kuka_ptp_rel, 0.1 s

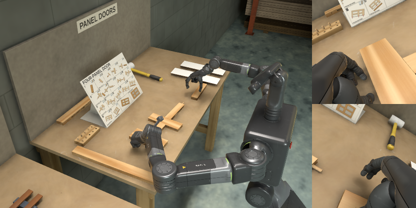R joints 81 78 -75 81 94 -54 5, 526 -498 71, 1 18 -98, 100 -2 1, 68, tips 15 4 125, 24 86 126, 6 88 125, -10 40 66, -21 39 60. L joints 86 36 -92 92 59 -50 69, 583 75 16, -2 -31 -95, -100 7 0, 17, tips 15 -24 124, 15 -69 125, 6 -43 75, -10 -40 66, -21 -39 60. Torso joints 269. Base. Camera -14 1115 1100, 37 -74 -57, -89 -46 1

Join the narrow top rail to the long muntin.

R: PTP_REL {A1 -0.29, A2 0.49, A3 0.11, A4 -0.64, A5 -1.22, A6 -0.03, A7 -2.19}
R: GRIP(68.5)
R: SET_index({index_x 0.0, index_y -1.8, index_z 0.0})
R: SET_middle({middle_x 0.0, middle_y -1.3, middle_z 0.0})
